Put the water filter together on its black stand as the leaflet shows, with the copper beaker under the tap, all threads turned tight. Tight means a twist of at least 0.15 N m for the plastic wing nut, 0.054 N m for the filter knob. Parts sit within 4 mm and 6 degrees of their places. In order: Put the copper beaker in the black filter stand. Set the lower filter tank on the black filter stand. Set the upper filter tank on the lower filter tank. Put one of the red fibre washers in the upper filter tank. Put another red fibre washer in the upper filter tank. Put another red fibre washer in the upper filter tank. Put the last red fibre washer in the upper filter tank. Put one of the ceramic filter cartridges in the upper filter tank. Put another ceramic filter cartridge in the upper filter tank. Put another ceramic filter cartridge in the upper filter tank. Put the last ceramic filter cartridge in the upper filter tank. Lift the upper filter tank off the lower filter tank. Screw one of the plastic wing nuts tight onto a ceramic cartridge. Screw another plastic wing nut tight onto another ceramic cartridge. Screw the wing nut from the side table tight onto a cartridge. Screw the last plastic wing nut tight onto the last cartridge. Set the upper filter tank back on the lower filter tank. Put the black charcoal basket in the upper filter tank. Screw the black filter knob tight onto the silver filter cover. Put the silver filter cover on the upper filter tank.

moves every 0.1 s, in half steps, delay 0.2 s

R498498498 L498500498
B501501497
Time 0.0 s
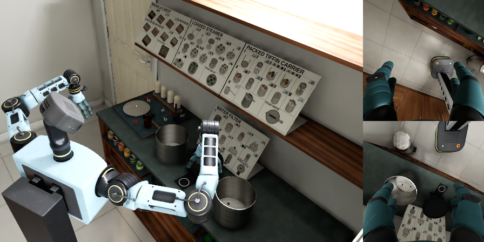C538 R537732463500600500410500543112t519434631i519566631m481566631r481434631e525700390 L368748575500600500590500457112t519566631i519434631m481434631r481566631e317707519

B504503488
B509506476
L500500500 B513509464
B517512454
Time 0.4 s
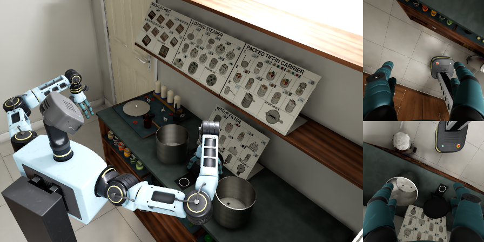C538 R537732460500600500411500545112t519434631i519566631m481566631r481434631e524699389 L371748576500600500590500455112t519566631i519434631m481434631r481566631e318707521

B521515444
B525517435
B527518427
R498500498 B529519422
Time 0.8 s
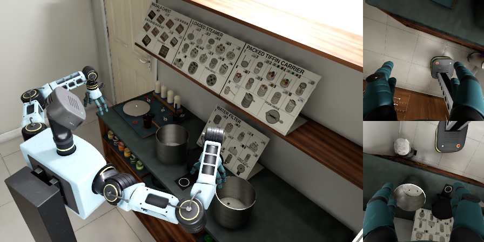C538 R540732450500600500418500557112t519434631i519566631m481566631r481434631e518699382 L392748588500600500582500443112t519566631i519434631m481434631r481566631e330707539

B530520419
B531520418
B531520418
L498498498 B530519421
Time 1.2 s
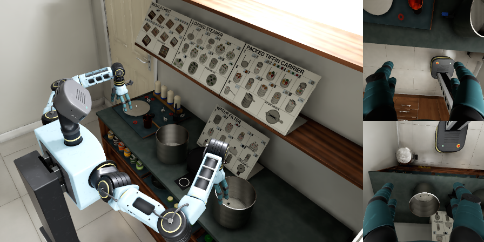C538 R542732432500600500432500574112t519434631i519566631m481566631r481434631e506699371 L428748600500600500568500426112t519566631i519434631m481434631r481566631e356707565

B528518425
B526517431
B523516438
B520513448
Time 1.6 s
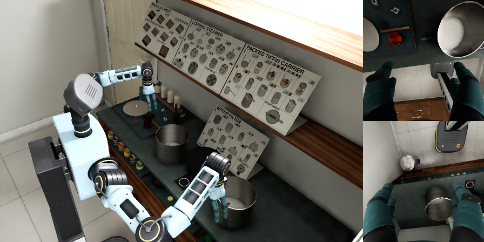C538 R540732415500600500450500587112t519434631i519566631m481566631r481434631e490700362 L466748603500600500550500413112t519566631i519434631m481434631r481566631e388707585

B515510458
B511508470
B506505481
hold
